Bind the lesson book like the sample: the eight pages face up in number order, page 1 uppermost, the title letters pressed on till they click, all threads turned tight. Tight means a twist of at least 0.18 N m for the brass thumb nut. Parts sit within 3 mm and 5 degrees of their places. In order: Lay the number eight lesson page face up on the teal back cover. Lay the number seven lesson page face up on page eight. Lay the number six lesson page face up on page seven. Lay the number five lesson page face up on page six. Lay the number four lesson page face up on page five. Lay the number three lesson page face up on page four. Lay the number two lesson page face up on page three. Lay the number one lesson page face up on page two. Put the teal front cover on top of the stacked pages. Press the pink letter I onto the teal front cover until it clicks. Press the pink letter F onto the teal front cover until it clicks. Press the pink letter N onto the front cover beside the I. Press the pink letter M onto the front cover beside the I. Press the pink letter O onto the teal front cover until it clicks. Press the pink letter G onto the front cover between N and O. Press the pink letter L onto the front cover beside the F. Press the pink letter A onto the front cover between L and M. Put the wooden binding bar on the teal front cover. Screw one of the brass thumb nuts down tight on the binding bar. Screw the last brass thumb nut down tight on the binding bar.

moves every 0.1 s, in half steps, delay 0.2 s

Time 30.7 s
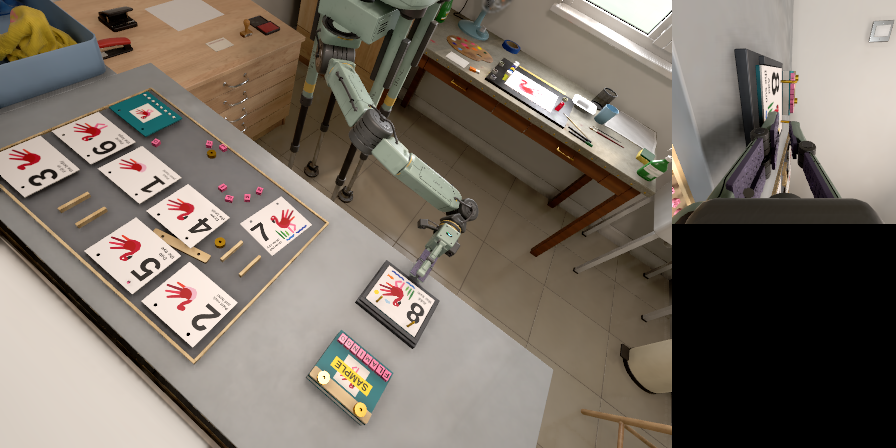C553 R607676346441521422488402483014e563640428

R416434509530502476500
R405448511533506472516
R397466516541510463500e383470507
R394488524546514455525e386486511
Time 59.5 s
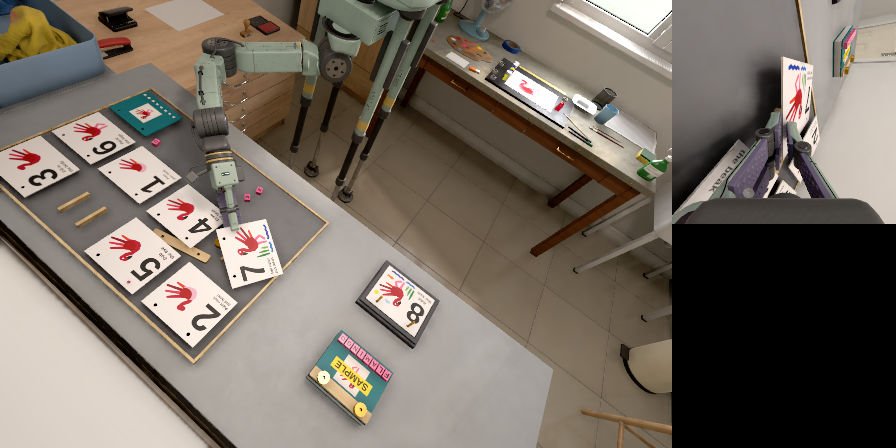C553 R484681364532561427525421444006e453657497

R503518499511500504500
R501506498
hold
R499500502
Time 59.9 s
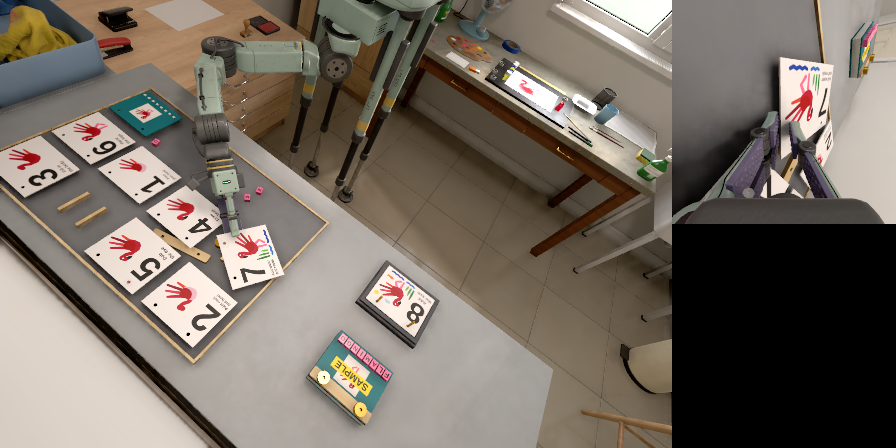C553 R484685364530567432527426439016e454655494

R497496508
R493490513
R493484514
R495484513
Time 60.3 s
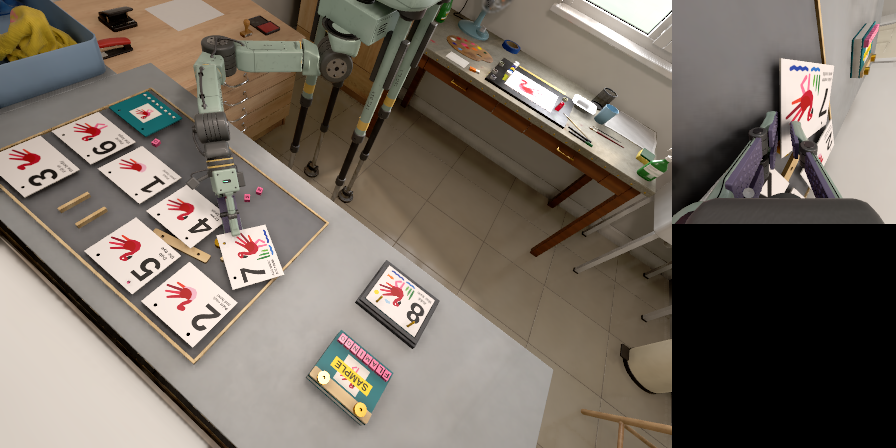C553 R484684365530567432527426439016e454655496

R497490508
hold
hold
hold
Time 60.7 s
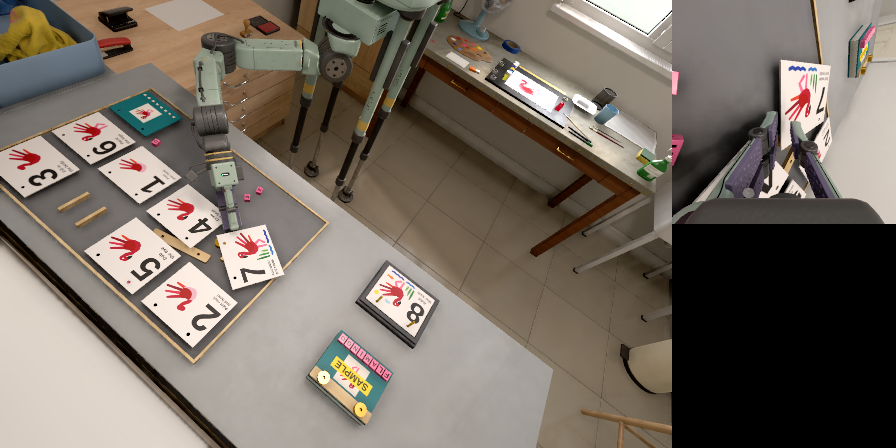C553 R483682367530567432527426438016e453654497

R500484513502506501500
R502470520504516501500
R518468510506534502500e495434507
R536480494508548501503e505418479
R546486484510554501500e516410455
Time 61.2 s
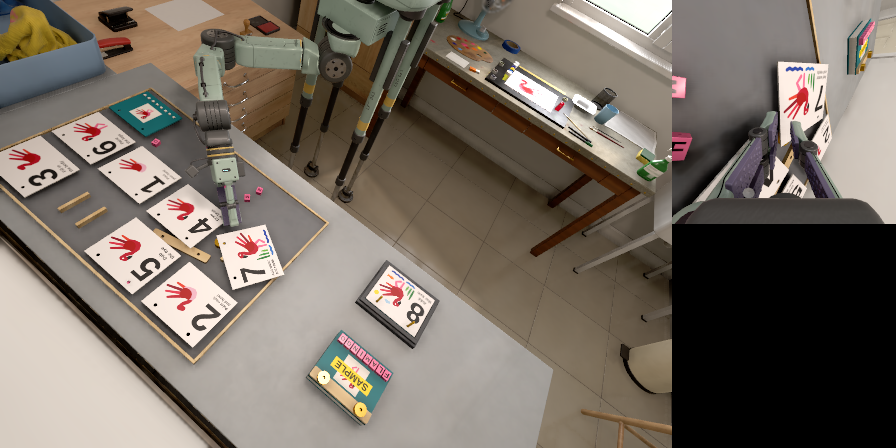C553 R483678369524568431522427435016e452647499

R546488483511556500500
R545482482511558500500
R546484483508556501500
R546490483506556502500
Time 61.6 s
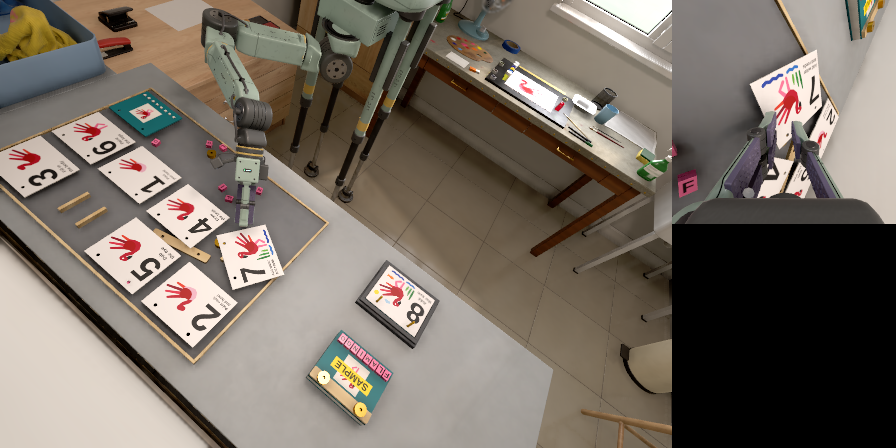C553 R492675366497573432495432427019e457631487

R546496484503556503500
R550500486499558504500e564470404
R551502486496558505500e572474405
R551506486494556506500e581486403
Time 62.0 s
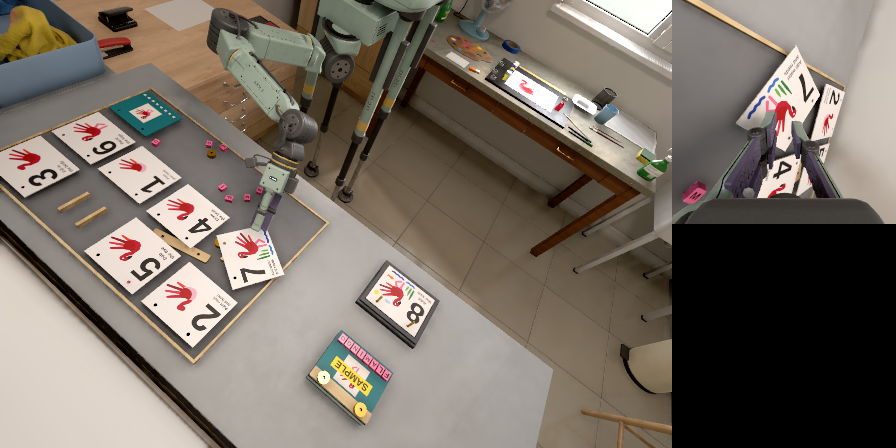C553 R503673362467575443464434434019e468624468

R551508486493556508500e588500406
R551508486493556508500e595506411
R549510488493554508500e599512418
R534516487494544506500
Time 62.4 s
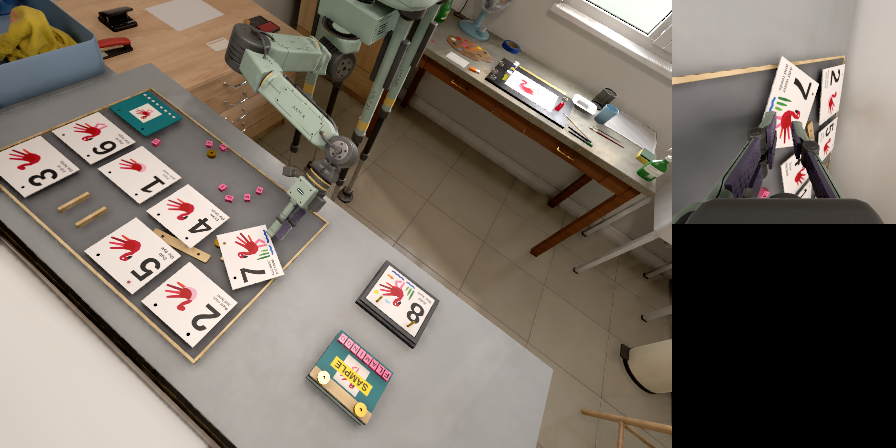C553 R514674359442570458445429456019e486622448

R514522486494530504500
R499516491497516503500
hold
hold
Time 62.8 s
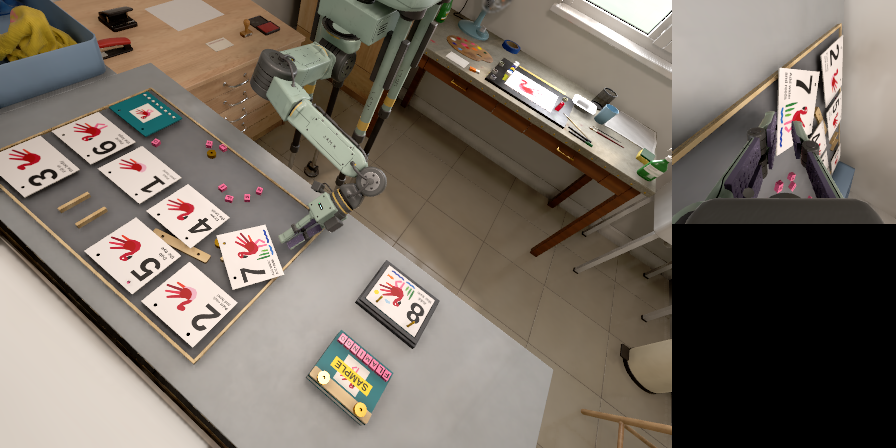C553 R518678357432567470439426473019e498626439

hold
R491510497501498498500
R480518495
R475522493499500497500
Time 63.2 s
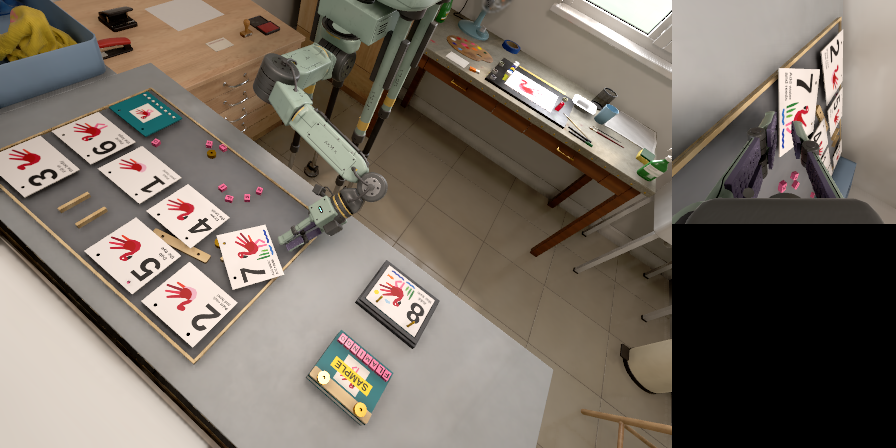C553 R518678356431567471439425473019e497627439

R479520493
R480520491
R482520491
R485512495
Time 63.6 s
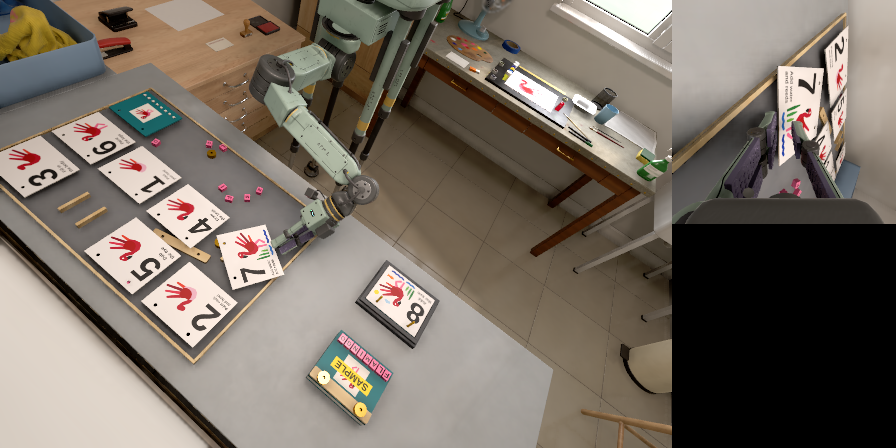C553 R513683355432567470438426473019e495629440

R491504497
R494500498
hold
R500500500500498500481
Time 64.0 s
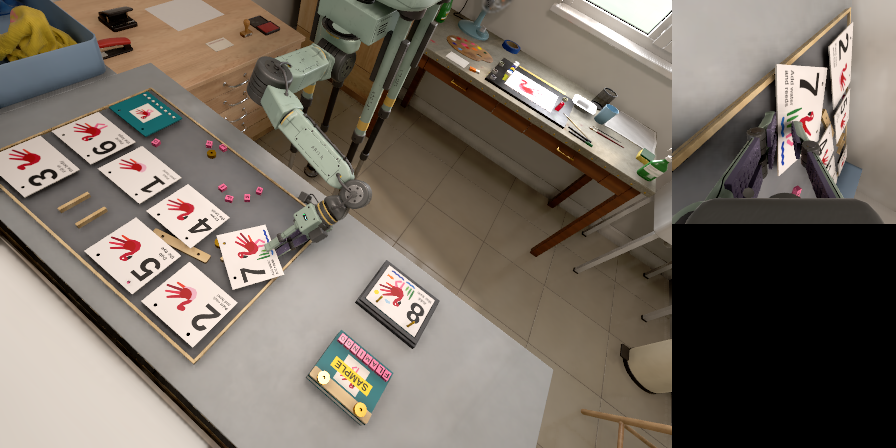C553 R511685354432567470438426473019e494630440

hold
R500500500500500500500
hold
hold
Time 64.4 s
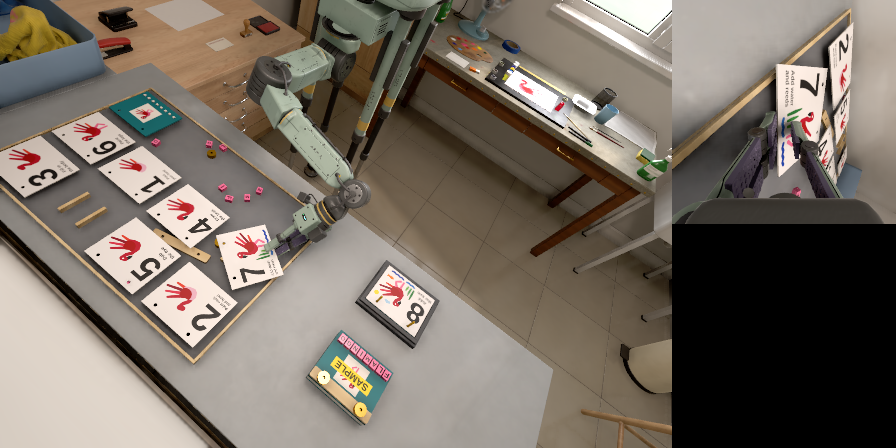C553 R511685354433567470438426473011e494630440

hold
hold
hold
R500476500499500502500
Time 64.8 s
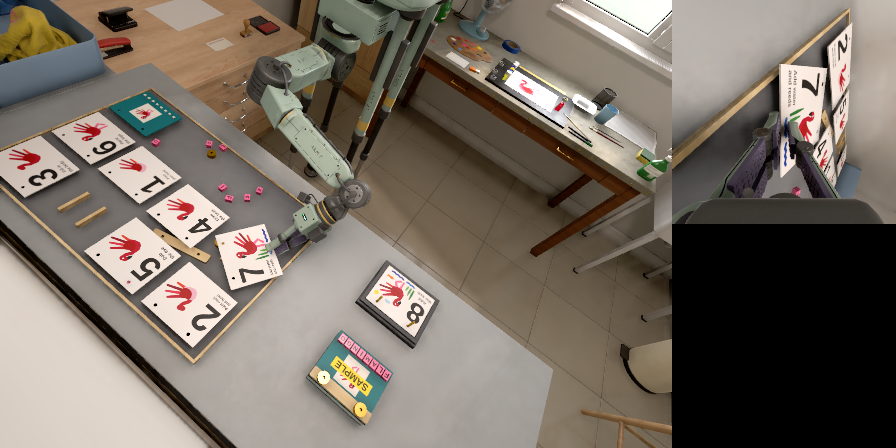C553 R511684354432567470439426473009e494630440

R501446498497500508500e509466503
R507414498493498513500e516450503
R518406498493496514500e523448502
R549424494493490514500
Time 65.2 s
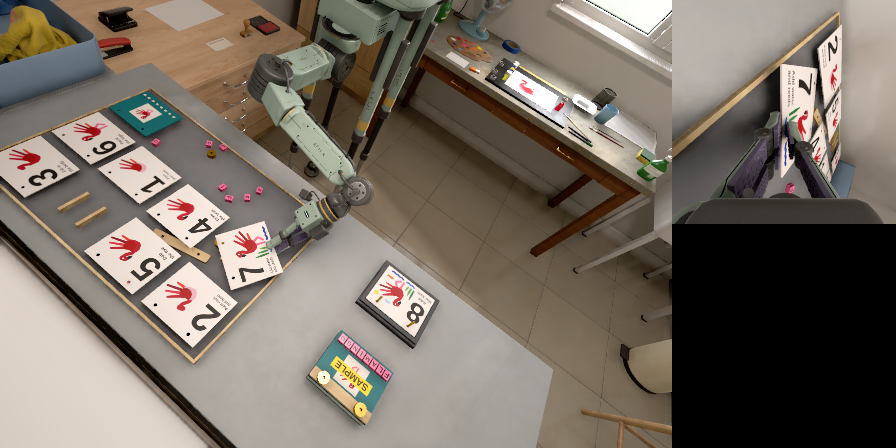C553 R511674354428561468444421475004e496624441

R582450489491484514500
R605474486492480512500
R611488486492480510500e560494475
R611496486493478508500e562496475
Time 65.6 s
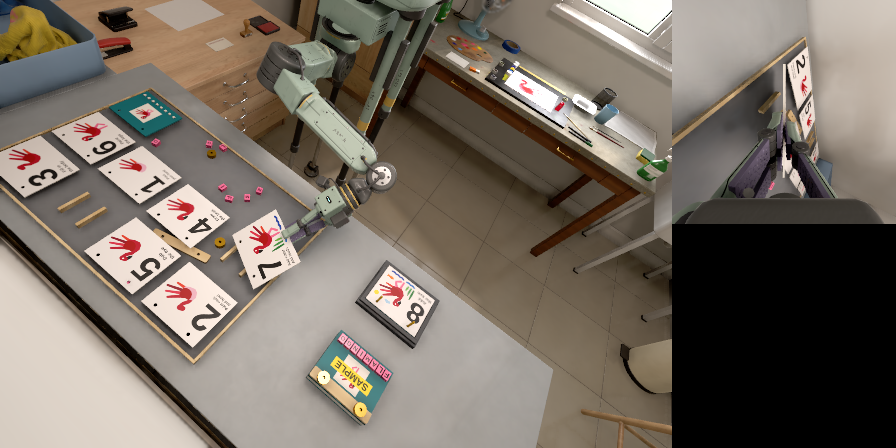C553 R523663352426553459453415475002e504619438

R614494485493478508500e563500478
R611496486494478506500e562504480
R614496485494478506500e566506481
R611496486493478508500e567506484
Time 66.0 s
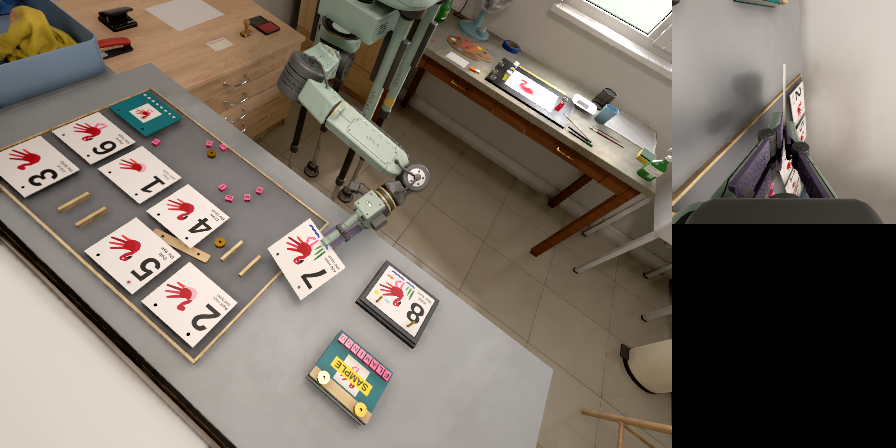C553 R547661349430546445462411473002e518619433

R611496486493478508500e570504487
R615496486491478507500e574508488
R615498486490478509500e578512489
R610506488487482512500e584520491
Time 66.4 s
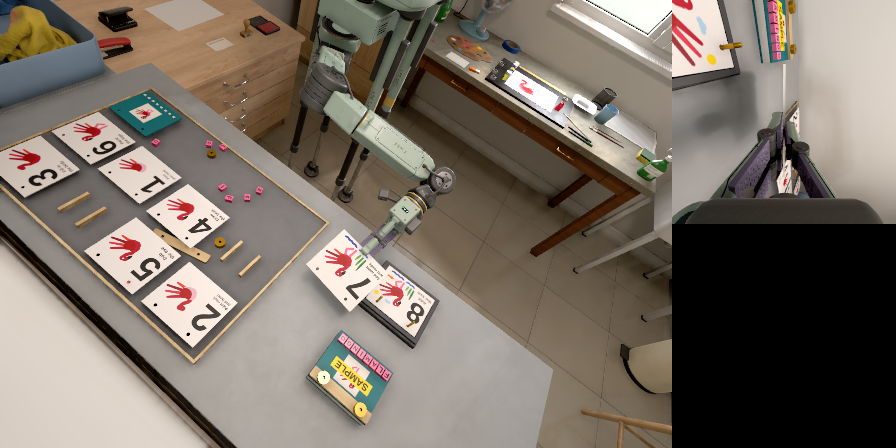C553 R570660345437540433472408472002e533620429

R608514487485486514500e598528494
R606526489479492516500
R595534489477496517500
R564544493483498513500
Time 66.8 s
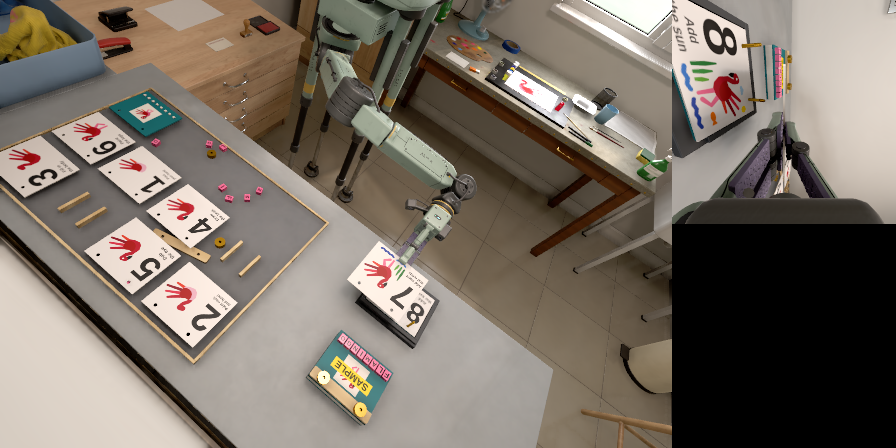C553 R594662342442527423483404478002e553626428

R535546497489498507500
R509530499
hold
hold
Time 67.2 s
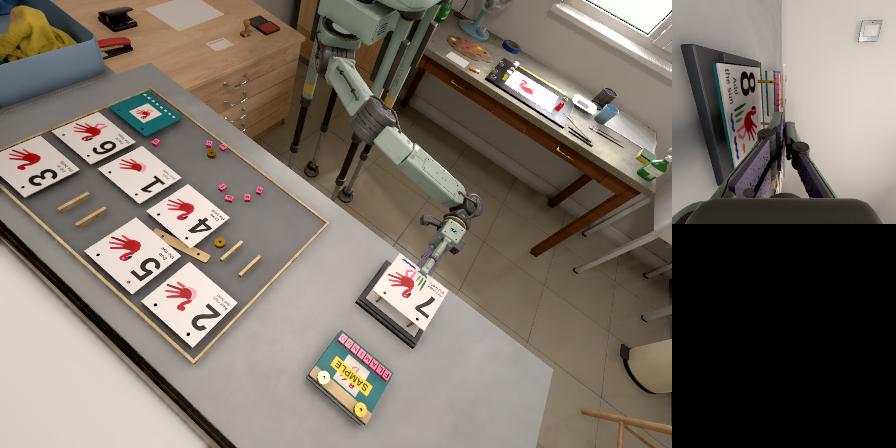C553 R605671341441514420491401489002e564636429

R500500500
hold
hold
R498508499
R497514501502502501500
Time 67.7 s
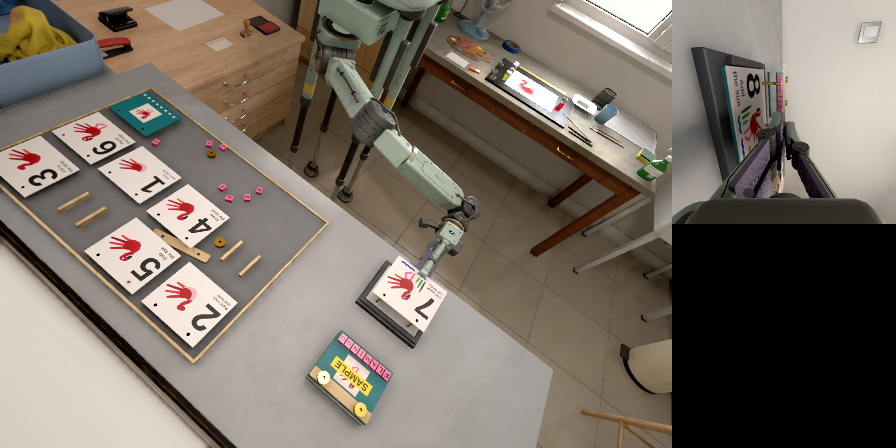C553 R606671341441514420491401489002e564636428

R497518501
R502518501
R500524500e508508501
R500530500
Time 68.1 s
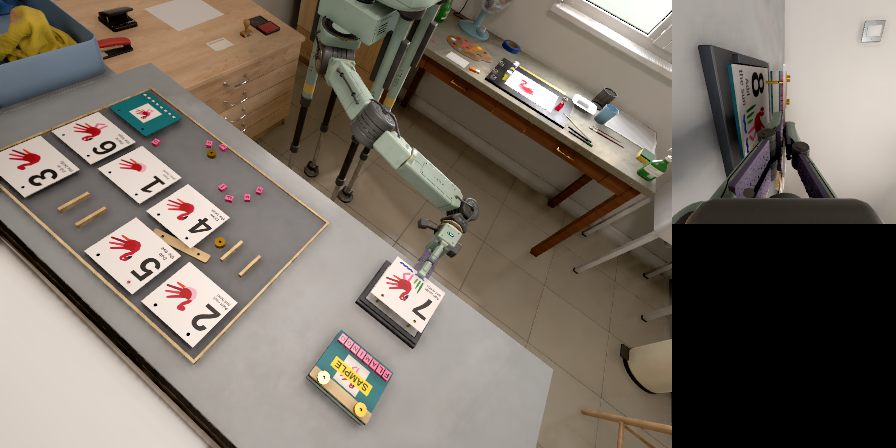C553 R605674341441515421491401488002e565638428

R500530500
R502530501
R502518501
R500506500
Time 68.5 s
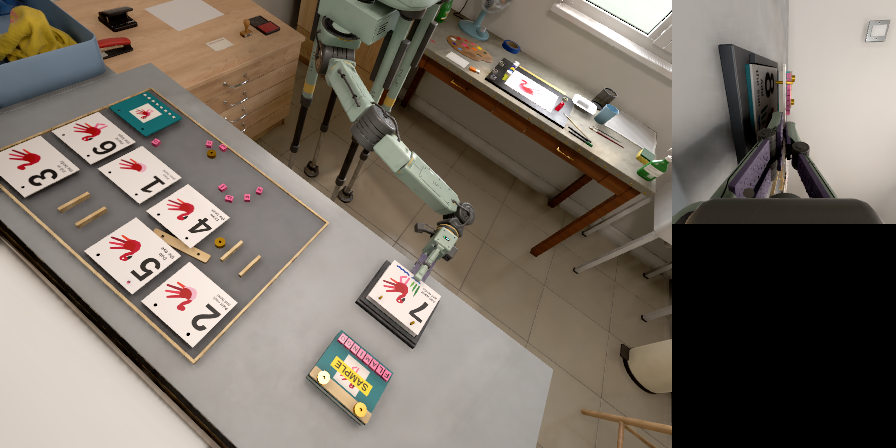C553 R605681341441515421491401488002e566641428

hold
hold
R500500500500500500510
R500500500500500500507
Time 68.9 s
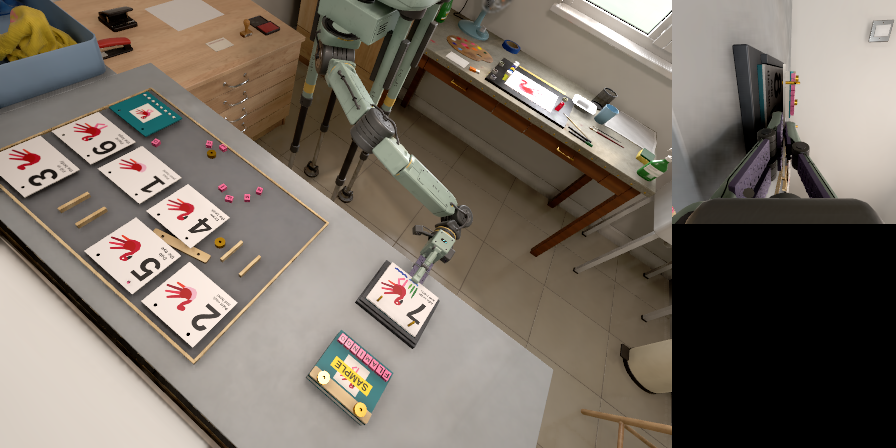C553 R605682341441515421491401488002e566641428

hold
hold
R501500503
R504500506
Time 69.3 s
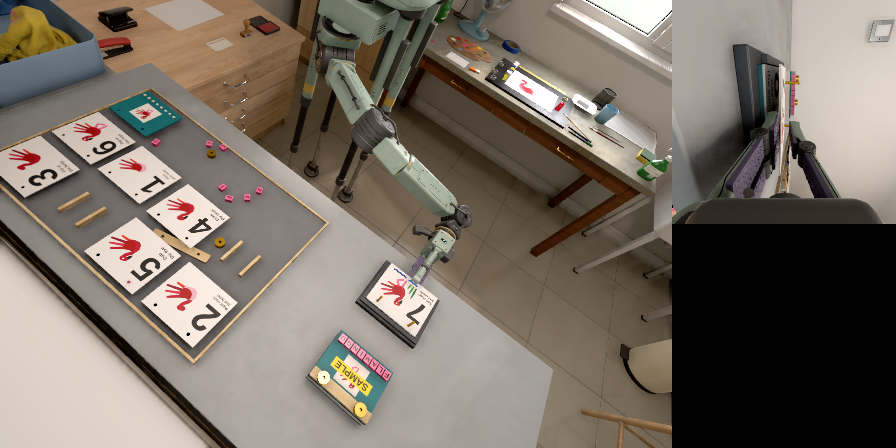C553 R605682341441515421491401488013e566641428

R509498512
R512498515
R511486517503500499507
R509466518508500494500
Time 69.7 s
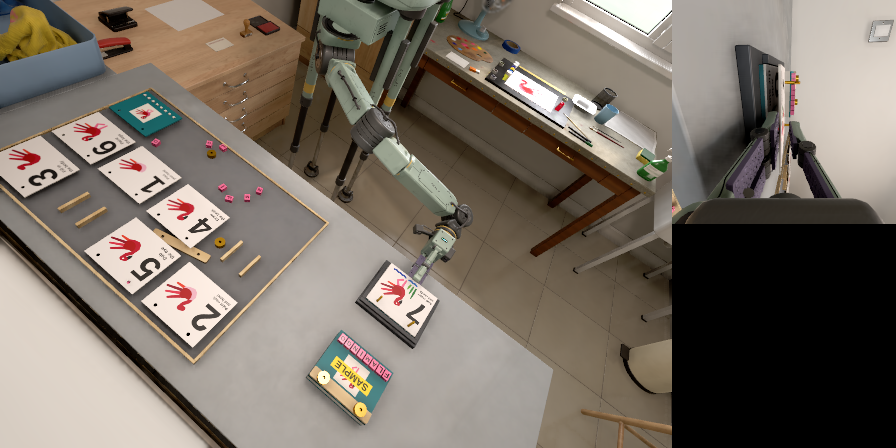C553 R607681343441515421491401488013e566641429

R487442519512502491500
R455430518515502488500e434430494
R424432518517502489500
R410442521514500490500
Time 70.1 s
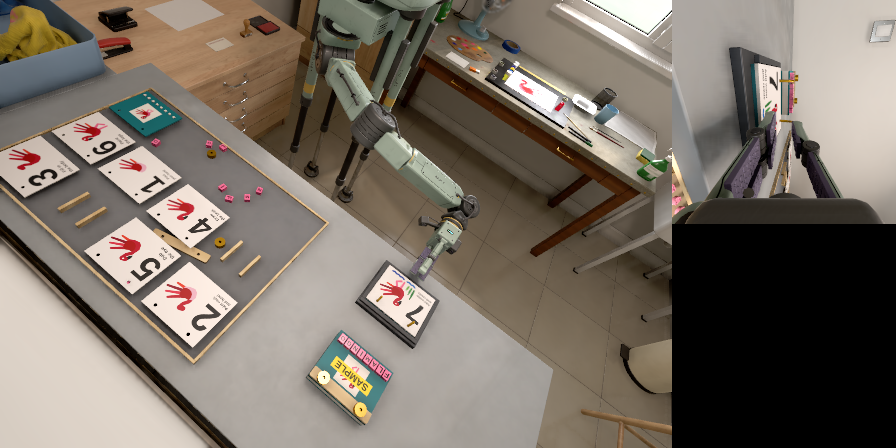C553 R606673347441522422487402482020e559632428

R401456527512500491500
R397470534511502493500e387452513
R395486539510502495500e393458520
R397496544508502496500e394468524
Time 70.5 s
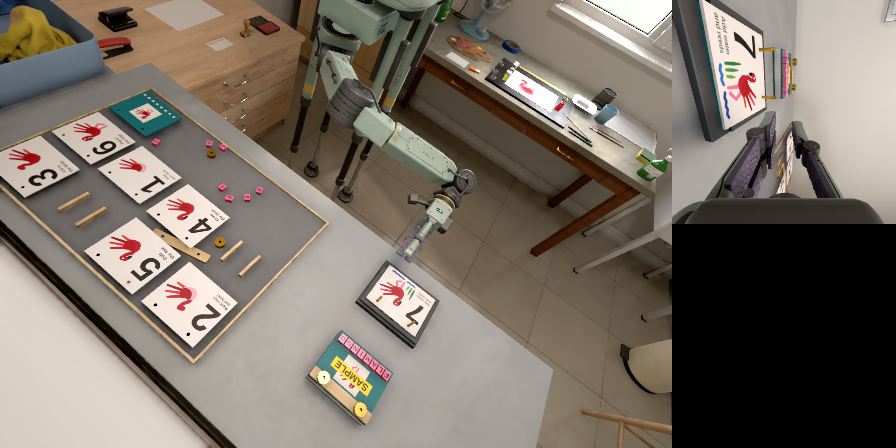C553 R584661353444535425479406472020e536620429

R394504547506502496500e394476530
R395506550506502496500e394480537
R395508550506502496500e398482542
R395508550505502498500e400482549
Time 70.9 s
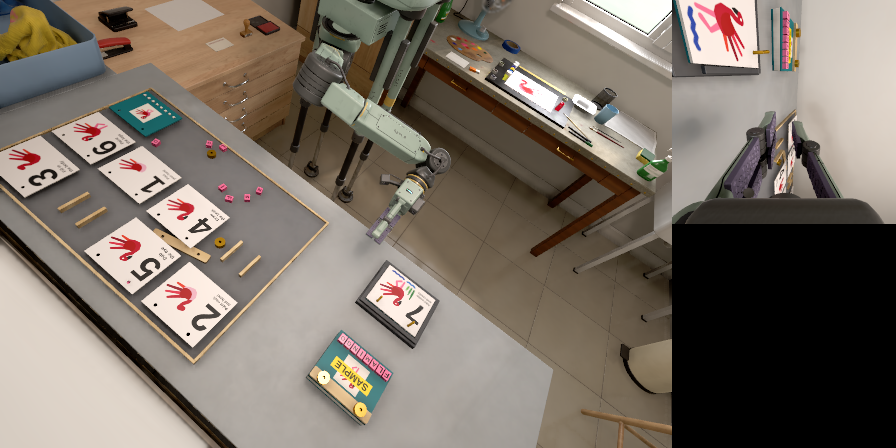C553 R566661362445539426477408469020e514614436

R395508550505502498500e403484557
R398508549506502496500e405486564
R398508549506500496500e402508567
R397508551505500498500e396528571
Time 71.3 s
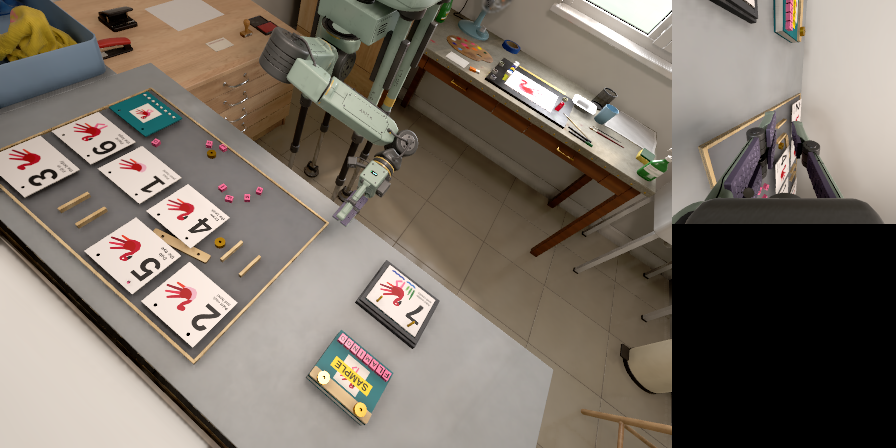C553 R542662374446544428474410465020e493611448

R398508549505502498500e404522580
R395506550505502498500e415504595
R420504540505500498500
R461502520503500499500
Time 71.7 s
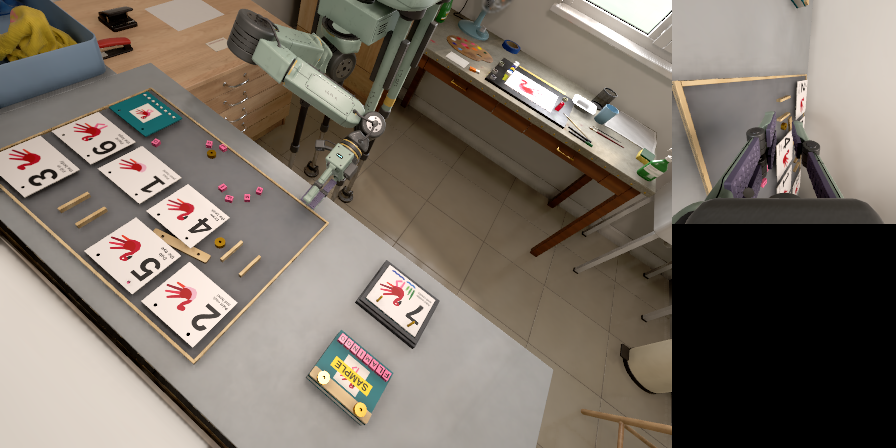C553 R524664383447547429472412462020e473614465

hold
hold
hold
R459502519503502499500
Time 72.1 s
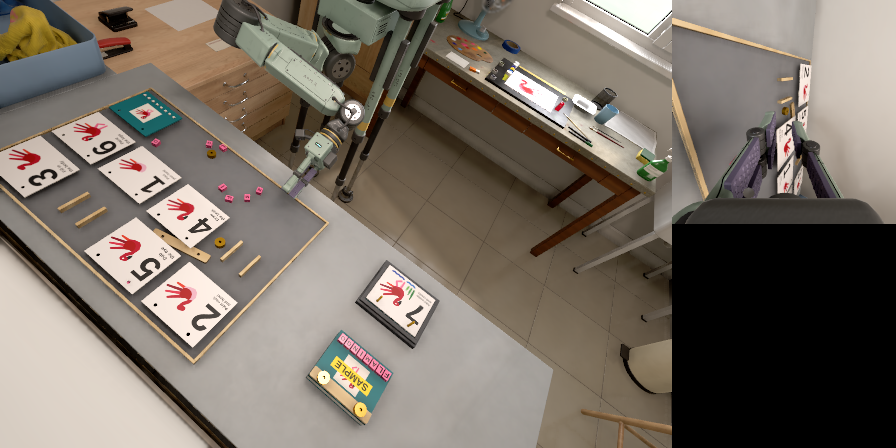C553 R516664387448548430472413461020e470614471

R418506539503500497500e436538590
R395506552504500495500e427546623
R395506552506500496500
R400504549505500498500
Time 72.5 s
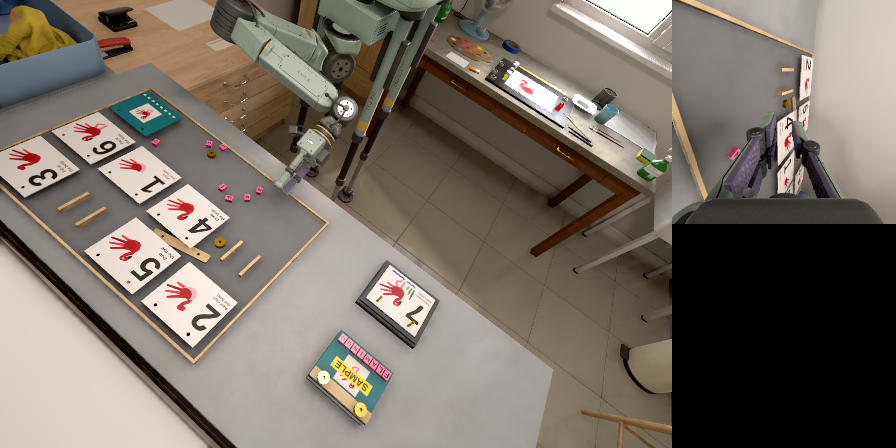C553 R505665392448550431470414459020e460620486

R397506551505500498500
R397508551503500497500e484514634
R400506549503500497500
R402506550505500498500
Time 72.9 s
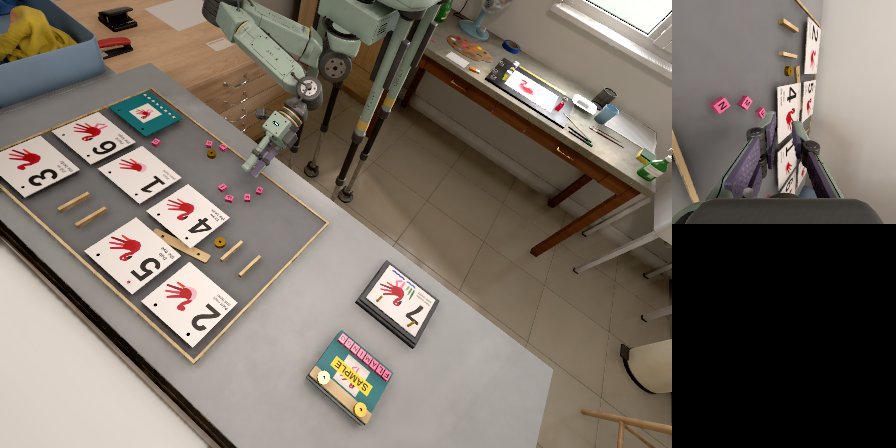C553 R484666403450554433468416456020e454624514

R400506549506500496500
R400506549506500496500e520512607
R397506551504500495500e527506599
R400506549505500498500
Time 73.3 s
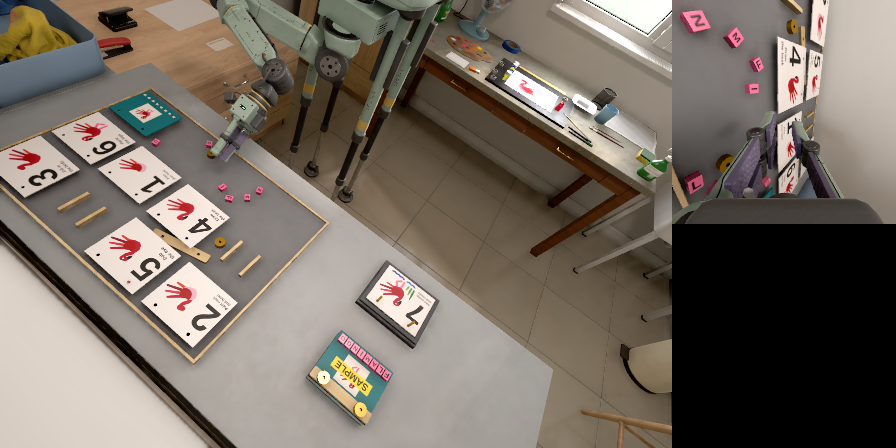C553 R463667414451558434466418453020e456627539

R398506549505500498500
R400506549505500498500
R399506551503500497500e527498554
R402506550503500497500
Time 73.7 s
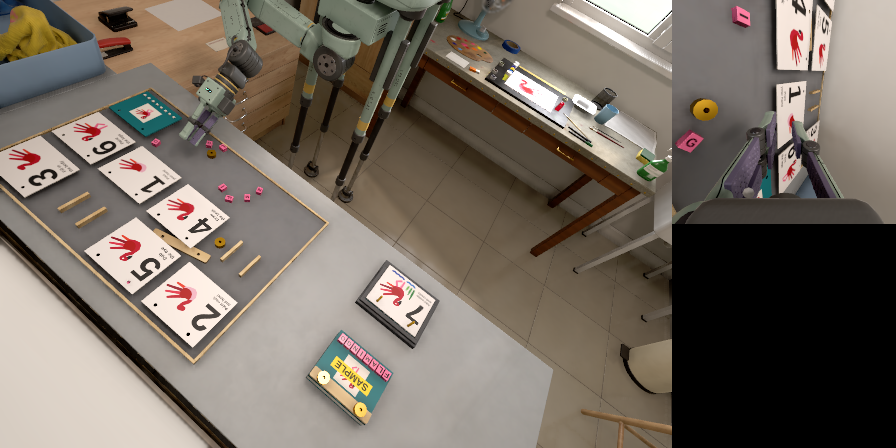C553 R442669424453561436464421450020e462628555

R400506549506500496500
R400506549506500496500
R398506549505500498500
R404514544505502498500e502510507
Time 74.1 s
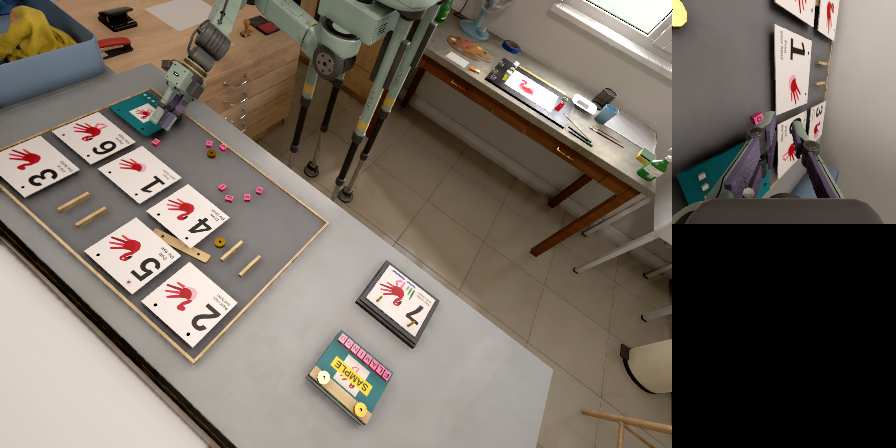C553 R421670435455565438462424448020e466628562

R417522530e495512496
R439532510503500499500e488520487
R467538492e485522482
R487526489
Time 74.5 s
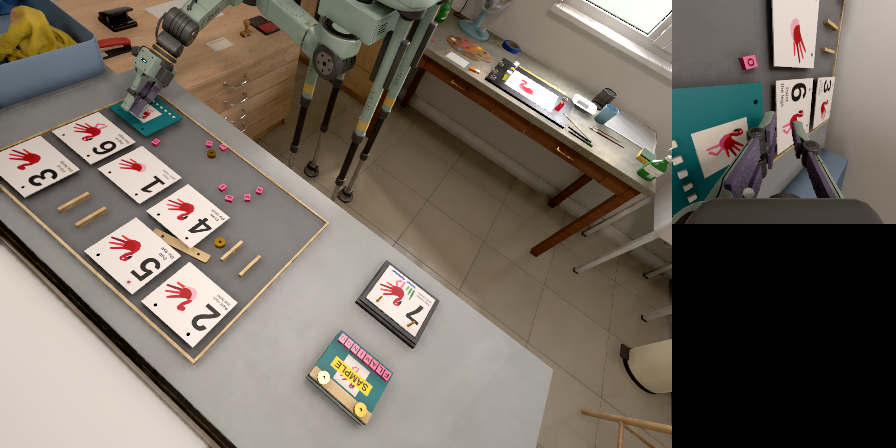C553 R401674443456567440460426446020e466631562

R496510494
hold
hold
hold
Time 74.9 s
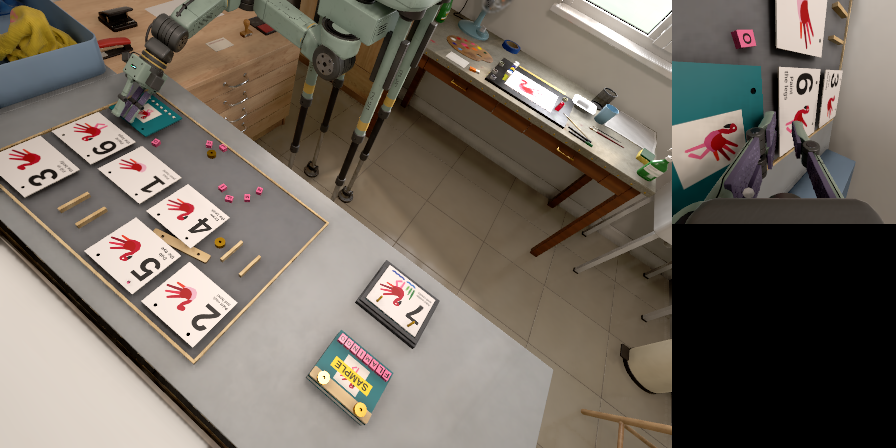C553 R399678442456567440460426445020e464633560

R496510494
R490518486
R488522481
R487520483
R489518483
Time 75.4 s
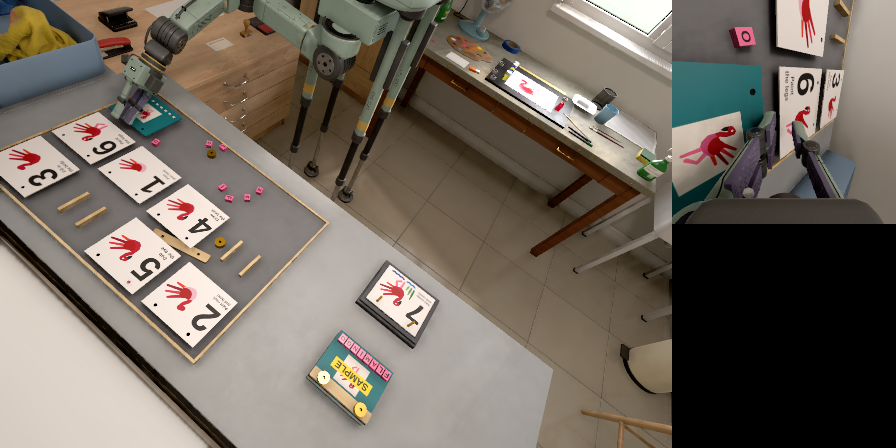C553 R398680440456568440460426445020e462635558

R489520483
R490514486
R493506491
hold
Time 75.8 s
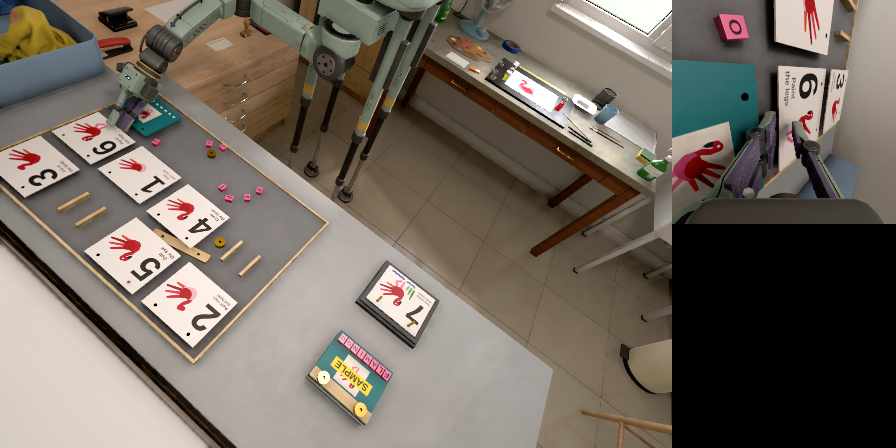C553 R395684436456567440460426445020e460637554

hold
R500500500500500500480
hold
hold
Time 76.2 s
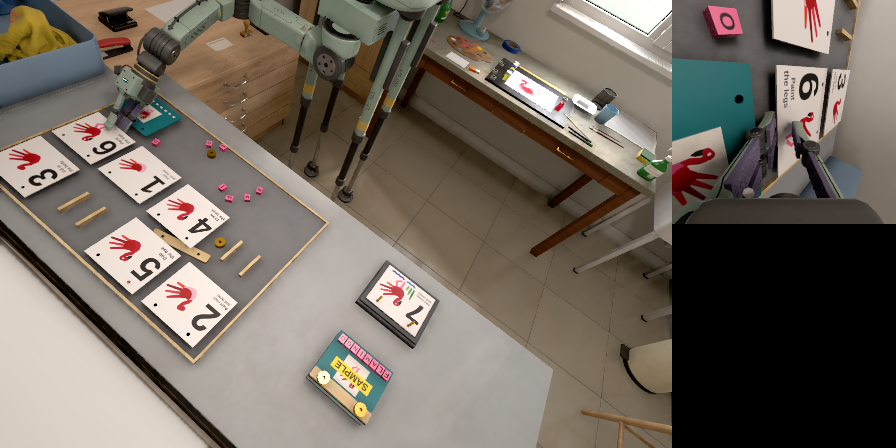C553 R395685436456567440460426445019e460638554

hold
hold
hold
hold
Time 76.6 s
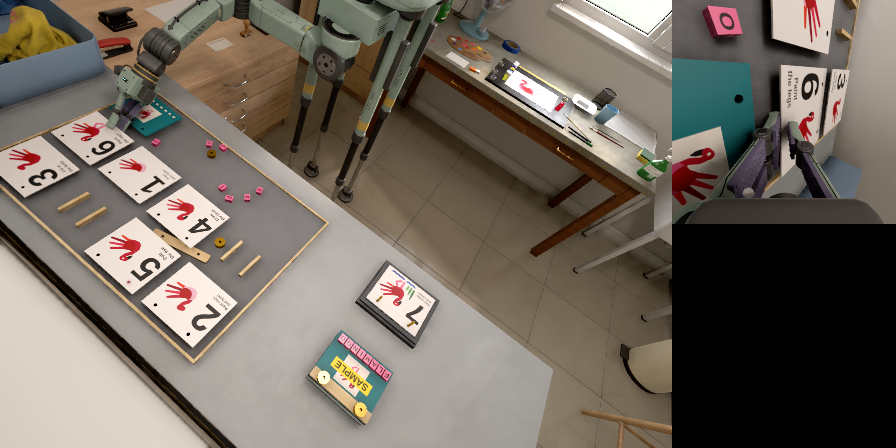C553 R395684436456567440460426446009e460638554

hold
R500476500500500500500e502484501
R500446500497500501500e505472504
R505412498497500503500e509458505
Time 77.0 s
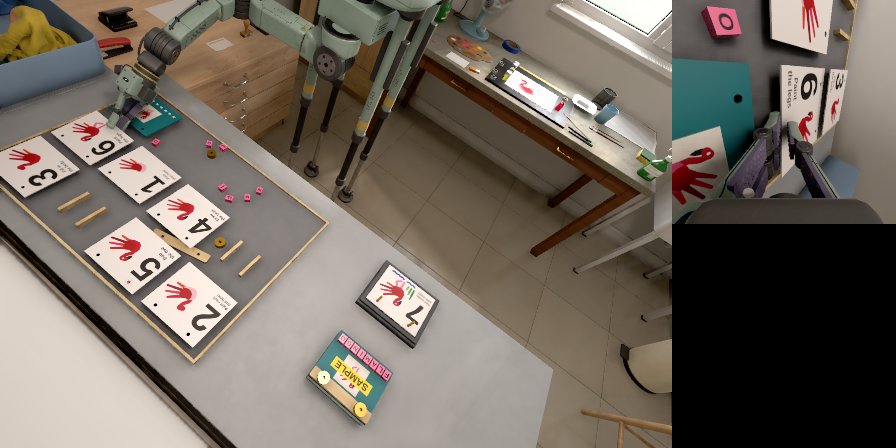C553 R395684436456566440461425446008e460637554

R515404495494500504500e511456506
R545416482494500504500e511456504
R578444466494500504500e509460499
R599472454
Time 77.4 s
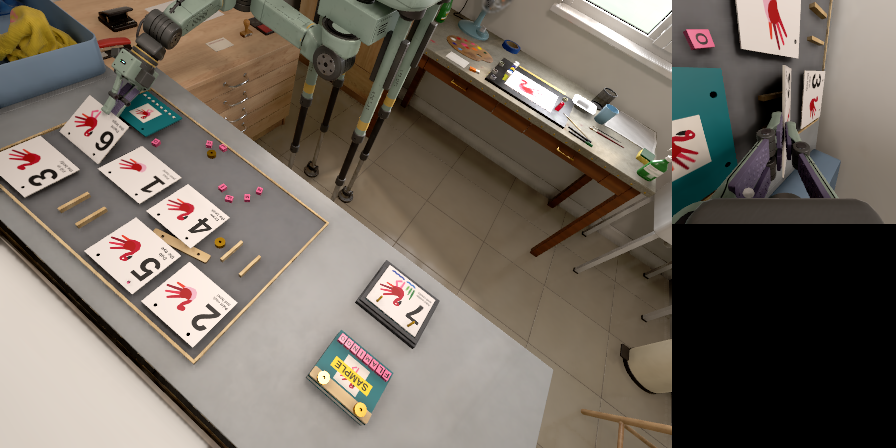C553 R397666435454563437463422449002e463629556

R603490454497500503500
R606498453495500502500
R608500453e490492473
R605498454497500501500e487488464
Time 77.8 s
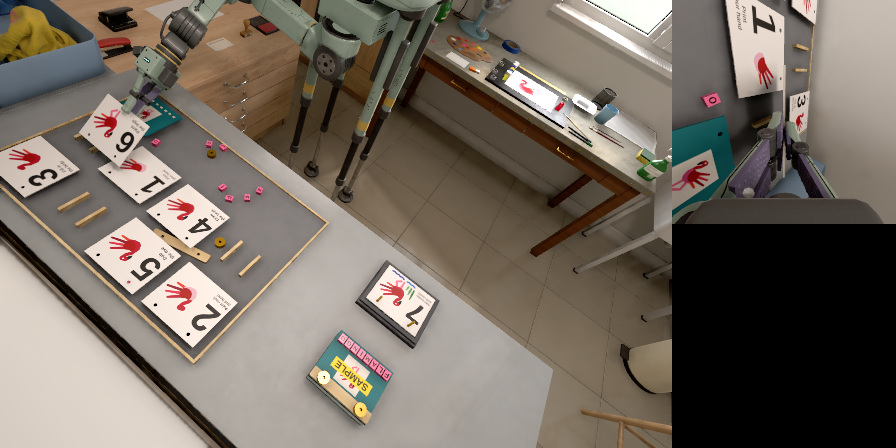C553 R417661425452560436465420452002e462625553

R608496453497500501500e484488454
R608498453497500501500e481490445
R605500454497500501500e482490436
R606498453497500503500e482490426
